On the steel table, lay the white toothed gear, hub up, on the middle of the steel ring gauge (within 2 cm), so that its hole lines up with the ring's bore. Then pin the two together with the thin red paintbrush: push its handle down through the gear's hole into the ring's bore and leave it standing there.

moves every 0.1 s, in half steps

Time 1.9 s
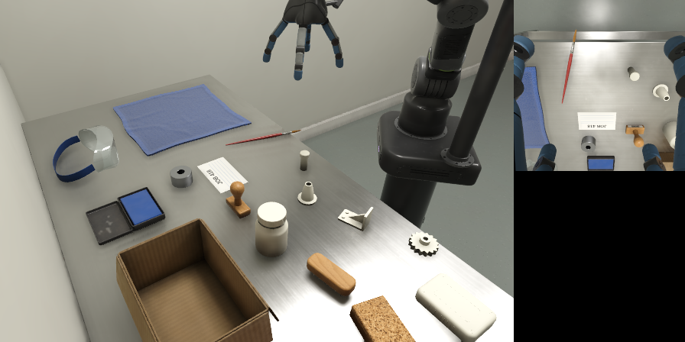C537 R524585468500600500479500402150t500414647i586500647m500586647r414500647e610553474

hold
R501502496500494500500t500506500i494500500m500494500r506500500
R505504491498486499500t500512500i489500500m500489500r511500500
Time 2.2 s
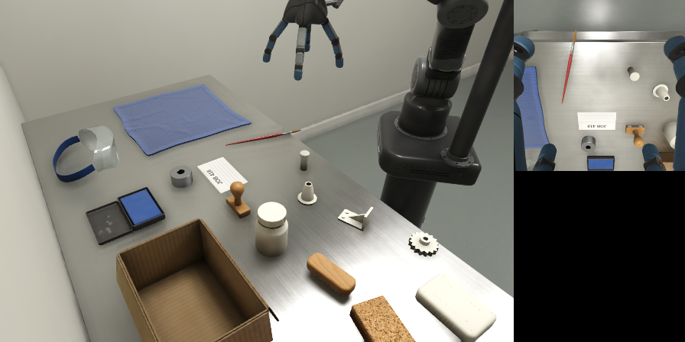C537 R524585468500600500479500402150t500415647i584500647m500584647r416500647e610553474

R513508481495466496500t500511500i489500500m500489500r511500500
R521514469493446496500t500509499i490500499m500490499r510500499
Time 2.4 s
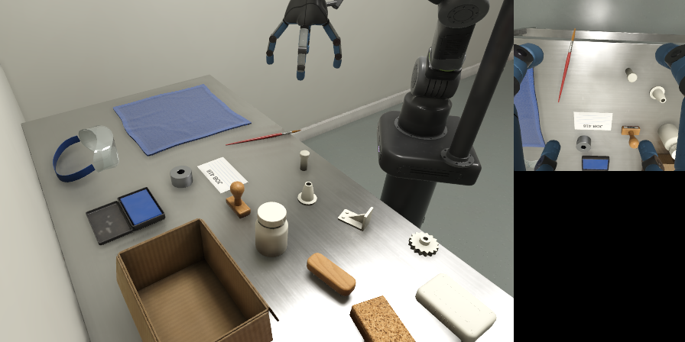C537 R525586467500600499485499401135t500425647i576500647m500576647r424500647e611553475

R529518457490426492500t500506500i489500500m500489500r511500500
R535522448487412494500t500505500i489500500m500489500r511500500e518482523
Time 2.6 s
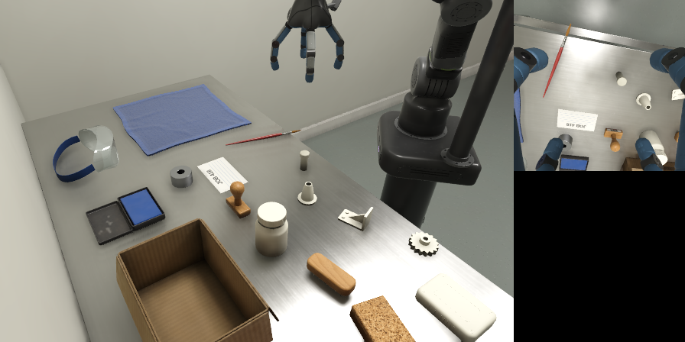C537 R527587464502600497504497400125t500429647i570500647m500570647r430500647e612552475

R538524445486402493500t500505500i488500500m500488500r512500500e514480528
R539526441483398494500t500507500i490500500m500490500r510500500e514480528
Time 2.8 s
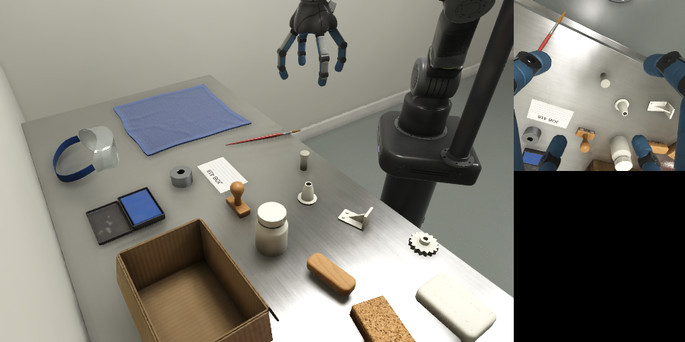C537 R530589460506600494529493405115t500432647i563500647m500563647r437500647e614551477

R539526441480398495500t500508500i496500500m500496500r504500500e511484525
R539526441478398497500t500508500i496500500m500496500r504500500e509486522
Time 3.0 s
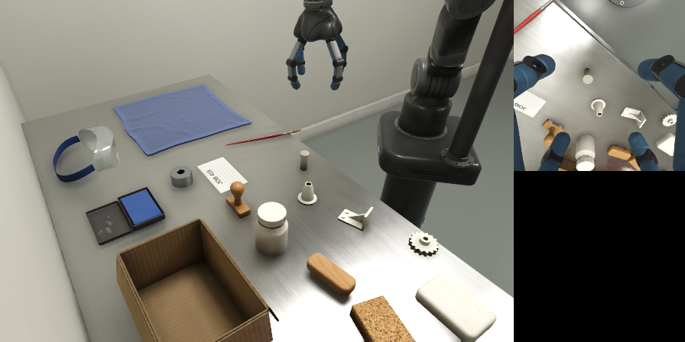C537 R533591455509599492555488417106t500437647i558500647m500558647r442500647e615549479

R539526441477398499500t500502500i499500500m500499500r501500500e507488522
R539526441474398502500t500503500i488500499m500488499r512500499e506488521
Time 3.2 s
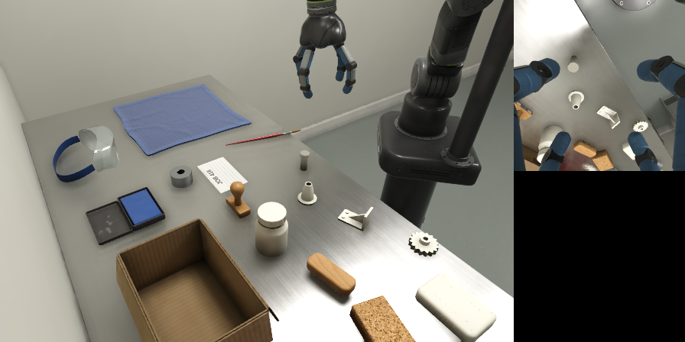C537 R536593450513599488575483436101t500440647i557500647m500557647r443500647e615548481

R539526441473398504500t500499500i499500500m500499500r501500500e504490518
R539526441472400503500t500502500i498500500m500498500r502500500e503492516
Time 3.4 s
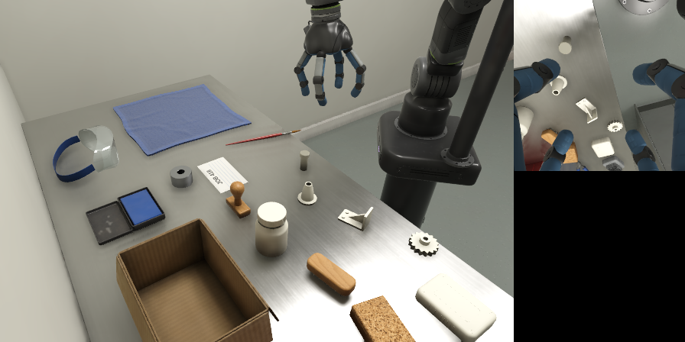C537 R539595445516598485590480461095t500441647i552500646m500552646r448500646e616547483

R539526441471400505500t500503500i504500500m500504500r496500500e504496508
R539526441468400506500t500504500e505500498
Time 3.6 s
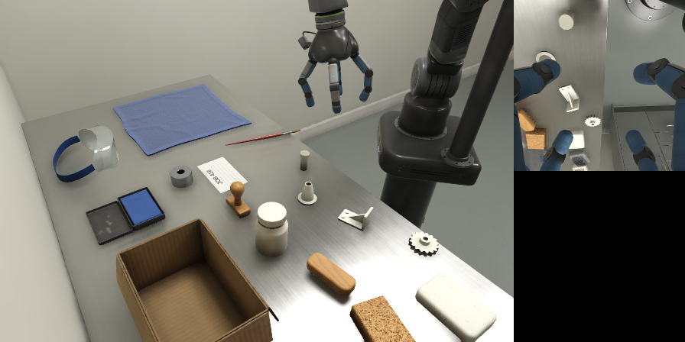C537 R542597440519597483597479489097t500441647i554500647m500554647r446500647e616547483

R539526441466402507500
R539526441465402509500e506504489
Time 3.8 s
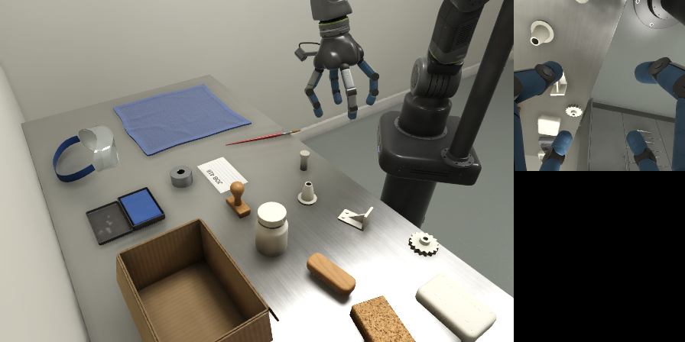C537 R546599436522595480597481518096t500444647i555500646m500555646r445500646e616547483

R539526441463402510500e506504487
R539526441462404512500e506506487
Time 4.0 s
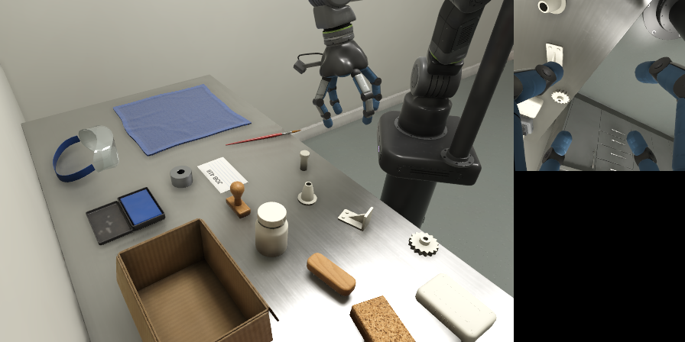C537 R549602431526594477589487544096t500444647i555500646m500555646r444500646e616548482

R539526441459404514500e506504489
R539526441459406516500
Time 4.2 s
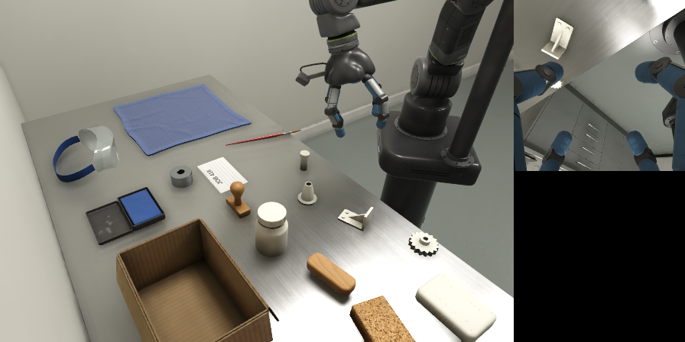C537 R552603426529592474574496567096t500444647i556500646m500556646r444500646e617548481

R539526441456406517500
R538526443456408519500
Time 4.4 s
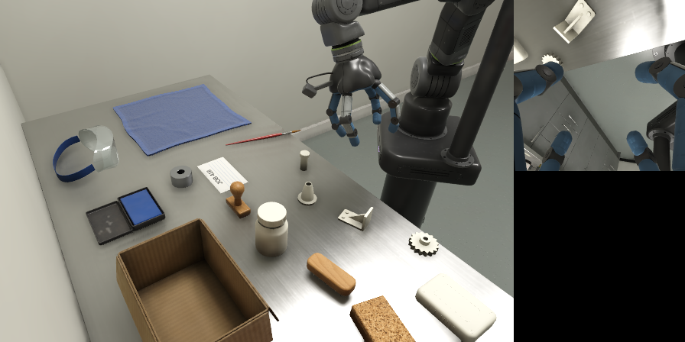C537 R555606421532590472554507584096t500444647i556500646m500556646r444500646e617548480

R538526443453408520500
R539526441451408521500
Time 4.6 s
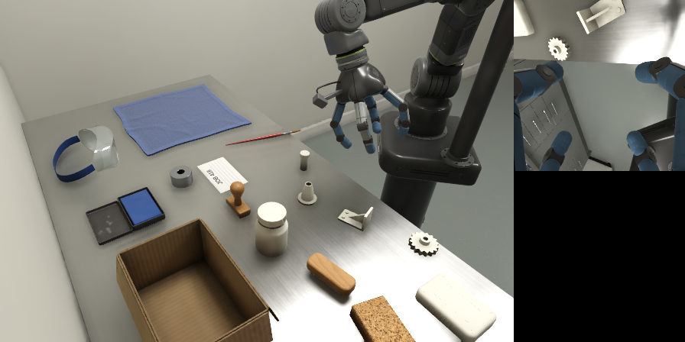C537 R558608416534589469531521593096t500444647i556500646m500556646r444500646e617549480

R539528441451410521500
R539526441450412523500
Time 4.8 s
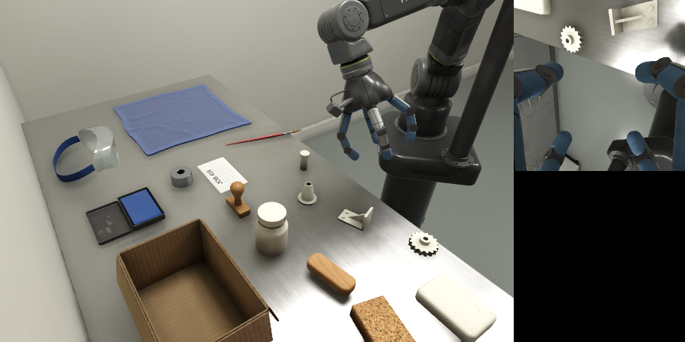C537 R561610412538586466505534594096t500444647i556500646m500556646r444500646e617549479

R539526441447414524500
R539526441445414526500
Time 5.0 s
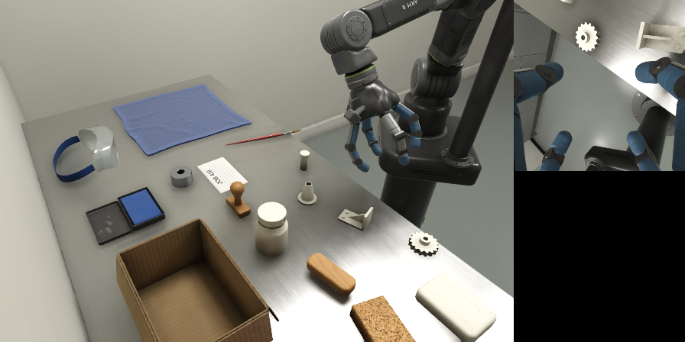C537 R565612407541584464481546586096t500444647i556500646m500556646r444500646e616550478

R539526441444414527500
R539528441444416529500e502514475
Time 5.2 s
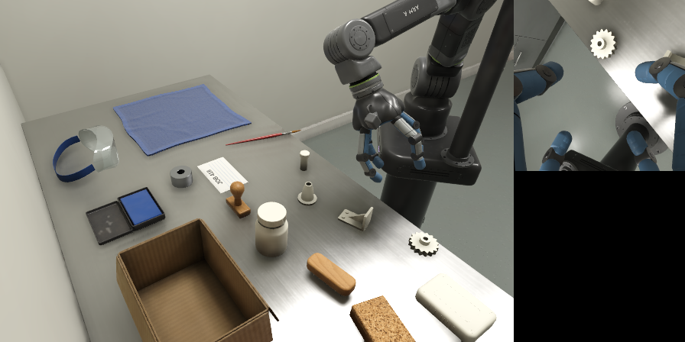C537 R568614402543581461458556571096t500444647i556500646m500556646r444500646e616550477

R539528441441418531500e505516474
R539528441441420531500e508520469
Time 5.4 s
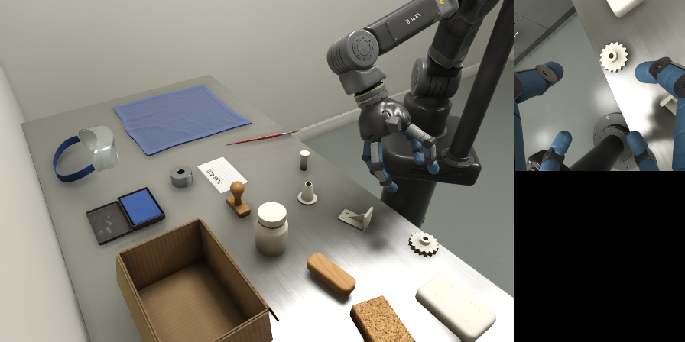C537 R571616397546579459439562550096t500444647i556500646m500556646r444500646e616552475

R539526441441422531500e514524460
R540528440441426531500e518530453
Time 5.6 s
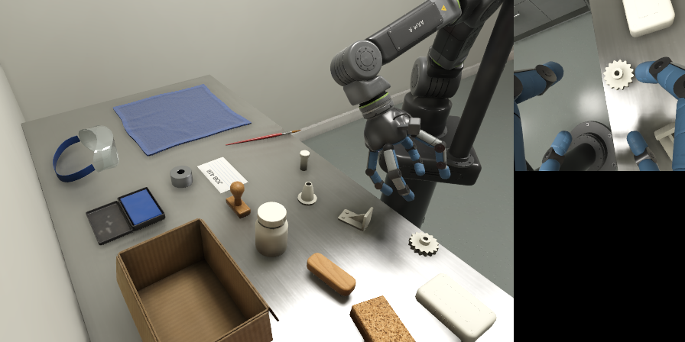C537 R574618393548576457426562525096t500444647i556500646m500556646r444500646e617553472

R540530440446436528500e517530455
R540534440456450523500e509524467
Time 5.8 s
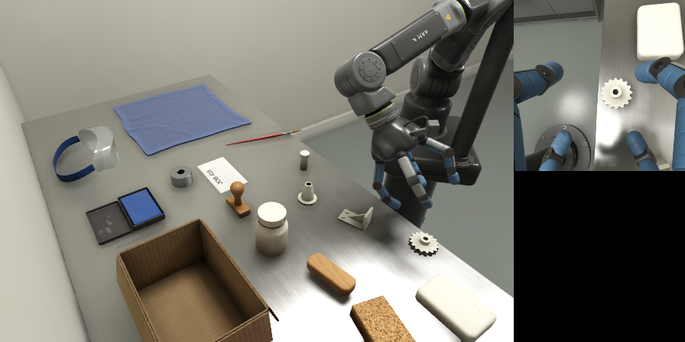C537 R577620388551573455418557501096t500444647i556500646m500556646r444500646e618556468

R540534440470466515500e502520475
R540534444e498516482
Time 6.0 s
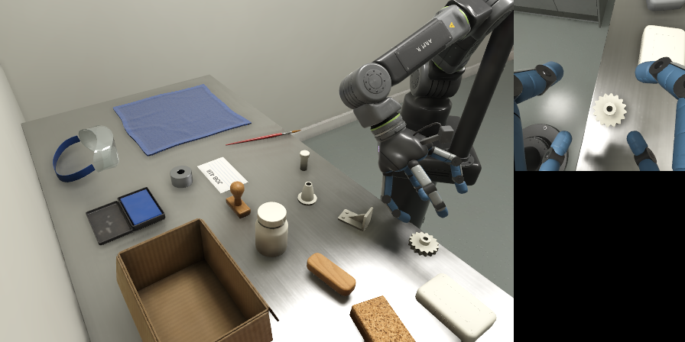C537 R580623383552571453416552485096t500444647i556500646m500556646r444500646e619558466

R533530452492492504500e496512486
R525524464
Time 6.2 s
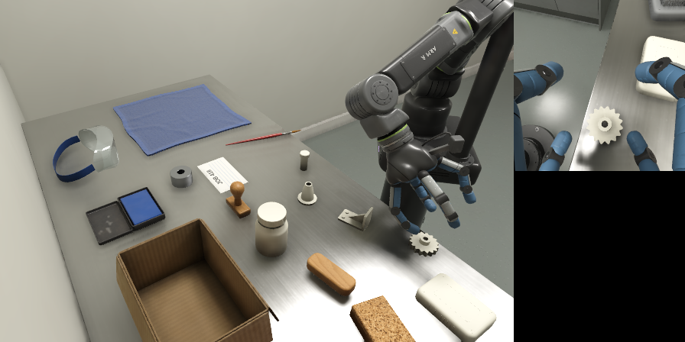C537 R583626378553571453416551481096t500444647i556500646m500556646r444500646e618559465

R514516477
hold
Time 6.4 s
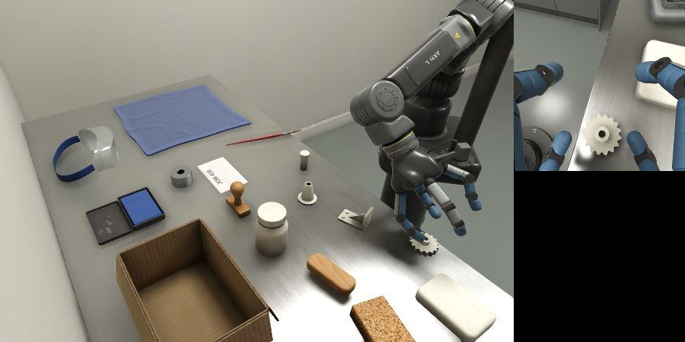C537 R585627376553571453416550480096t500444647i556500646m500556646r444500646e618560464

hold
hold
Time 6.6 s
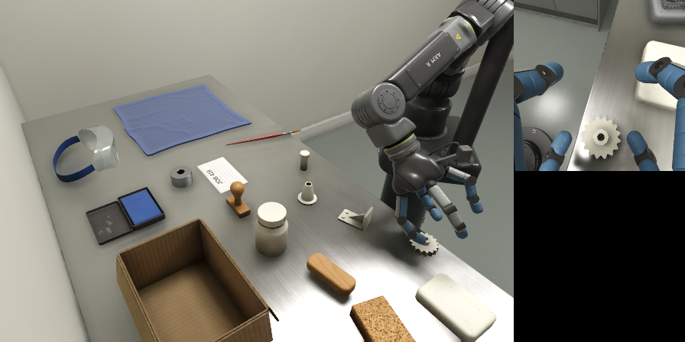C537 R585627375553571453416550481096t500444647i556500646m500556646r444500646e618560464

hold
R500506500t500503500i497500500m500497500r503500500
R500516500i495500500m500495500r505500500
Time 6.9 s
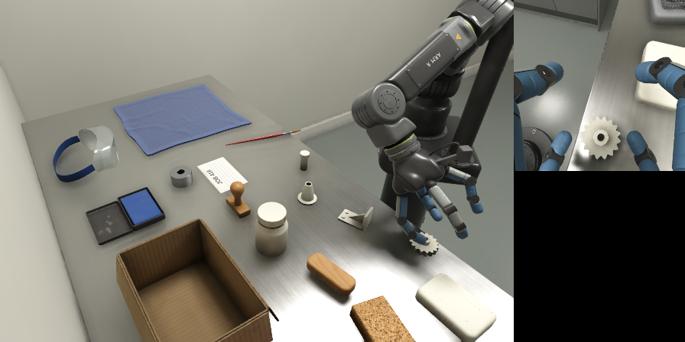C537 R585628375553571453416550481095t500445647i555500646m500555646r445500646e618560464

R498530499t500508499i487500499m500487499r513500499
R498542499t500502500i497500500m500497500r503500500
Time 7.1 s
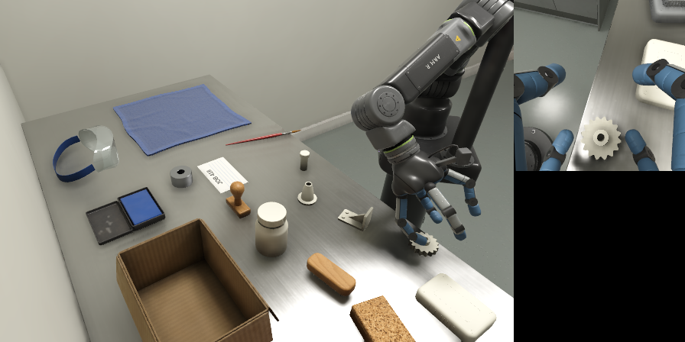C537 R585629375553571453416550481087t500448647i551500646m500551646r449500646e618560463

R496546501i502500500m500502500r498500500
R496542501
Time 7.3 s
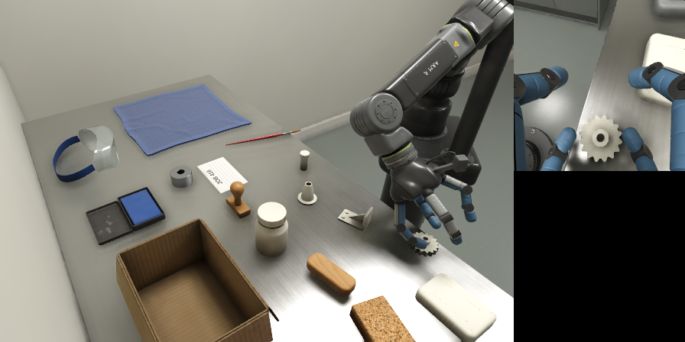C537 R585633375553571453416550481084t500449647i549500646m500549646r451500646e618562462

R497534501t500498500
R498524499t500501500i499500500m500499500r501500500
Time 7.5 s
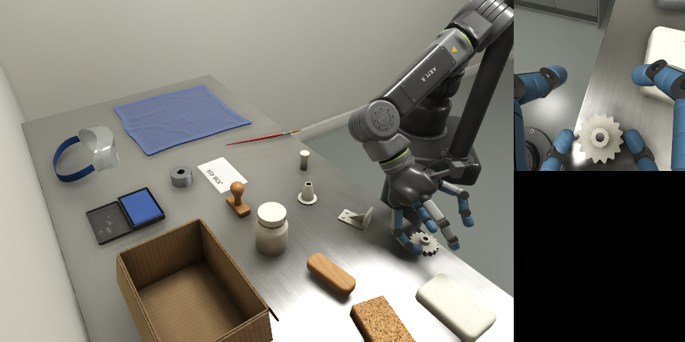C537 R585636375553571453416550481088t500448647i552500646m500552646r448500646e618563461

Rt500505500i493500500m500493500r507500500
R497508501t500502500i498500500m500498500r502500500
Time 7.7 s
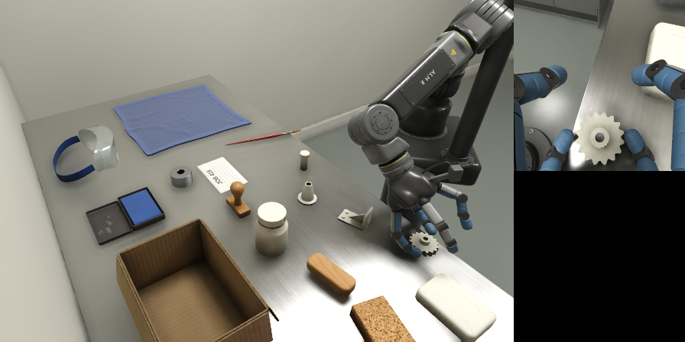C537 R584638375553571453416550481085t500449647i550500646m500550646r450500646e618563460

Rt500503500i496500500m500496500r504500500
R497504503t500507499i490500499m500490499r510500499
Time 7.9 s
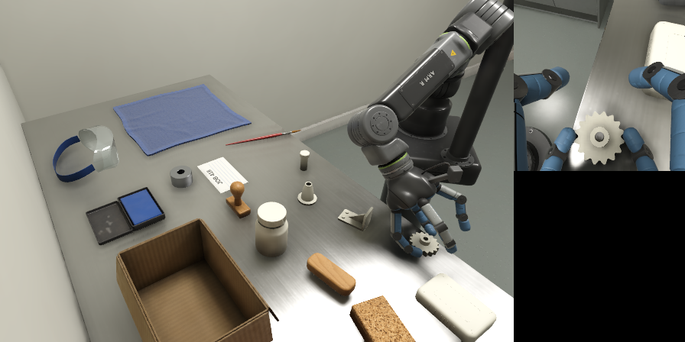C537 R584638375553571453416550480082t500451647i548500646m500549646r451500646e618563460

Rt500513497i481500496m500481496r519500496
Rt500517496i476500494m499475494r525501494
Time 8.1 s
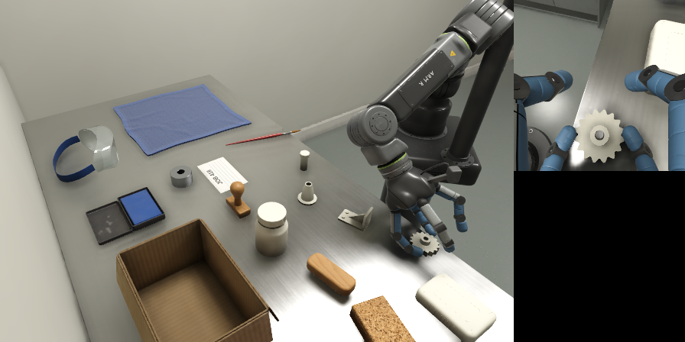C537 R584638376553571453416550481071t500457646i540500645m503544646r456497646e618563460

Rt500498501i505500501m497501501r499503501
Rm496505501r495504501
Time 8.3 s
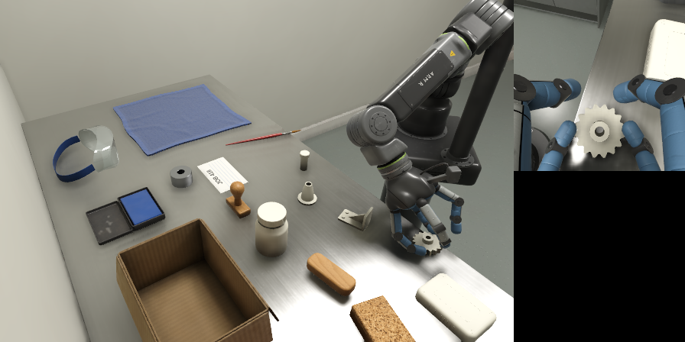C537 R584638376553571453416550481059t500465644i530500643m506540645r460494645e618563460

Rm495507502r493508502
Rm494503500r497506500
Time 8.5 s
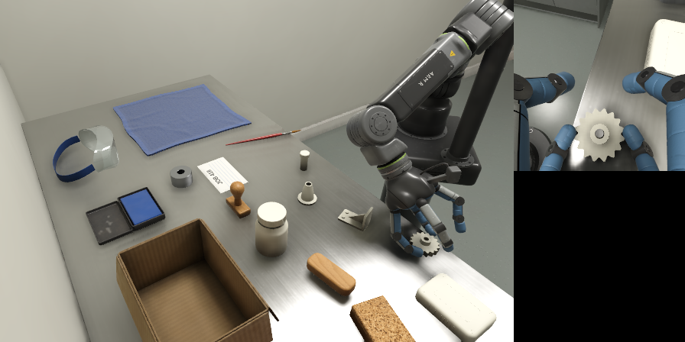C537 R584638376553571453416550481073t500456647i542500646m503546647r454498647e618563460

Rr498505500
Rt500499500m495500500r499504500
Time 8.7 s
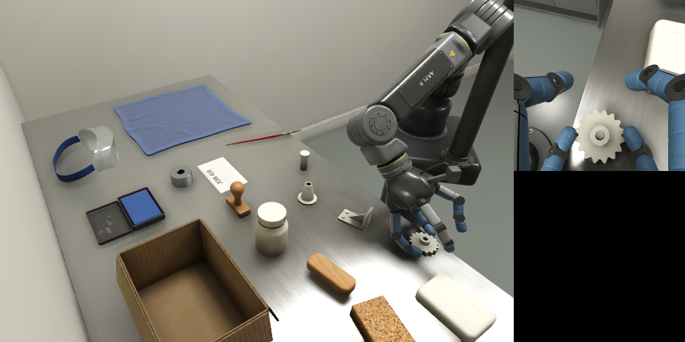C537 R584638376553571453416550481076t500456647i544500646m501547647r453500647e618563460

Rm496499500r500504500
Rr502503500
Rm496498500
Rr503503500
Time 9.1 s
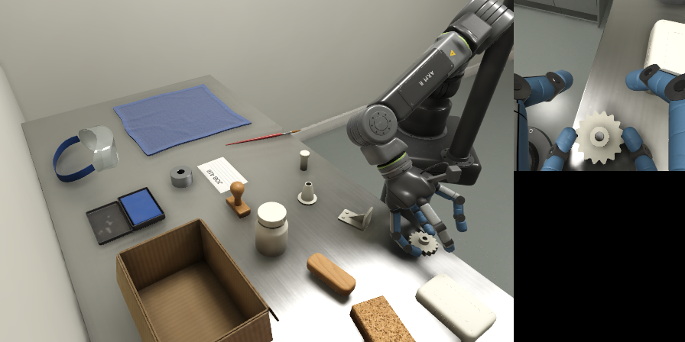C537 R584638376553571453416550481077t500455647i545500646m500547647r452500647e618563460

Rm497497500
Rr504503500
R500496500m497496500
R500486500r505502500
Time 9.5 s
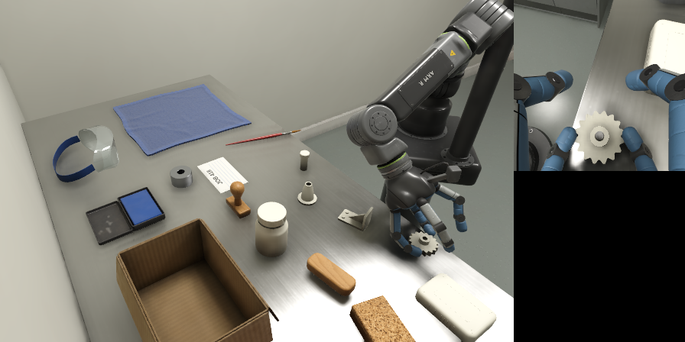C537 R584638376553571453416550481076t500455647i545500646m500547647r453500647e618563460

R495466502m497495500
R485442506r506502499
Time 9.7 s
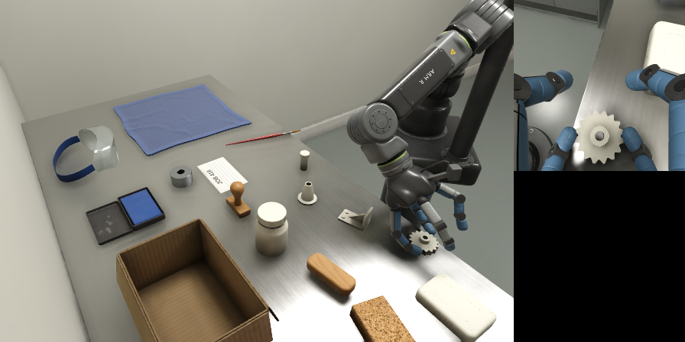C537 R584637376553571453416550481077t500455647i545500646m500548647r453500647e618563461

R465426516500502500500m497494499e498488512
R440420528500506500500r506503499e497498501
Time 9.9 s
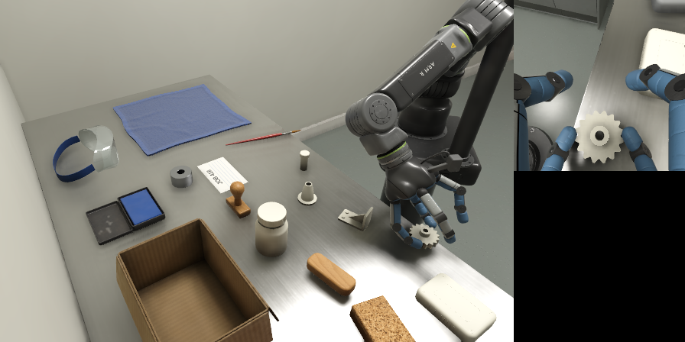C537 R582631377553571453416550481076t500455647i545500646m500547647r453500647e618562462

R414430542500516500500m497494499r506503499e498508493
R396450551500526500500m497494499e491508495
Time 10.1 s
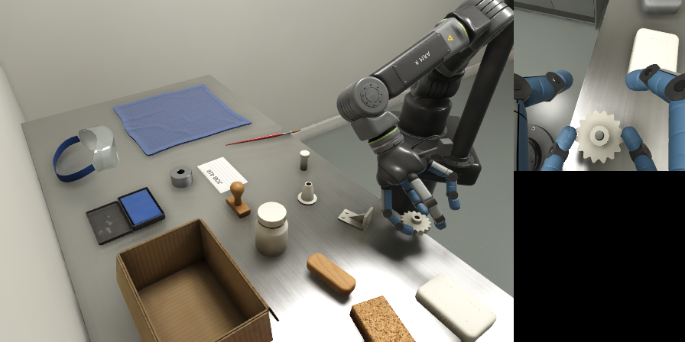C537 R576625379551571451415550483076t500455647i545500646m500547647r453500647e617562462

R383470557500536500500m497493499r507503499e484500503
R376486559500544500500e475494511
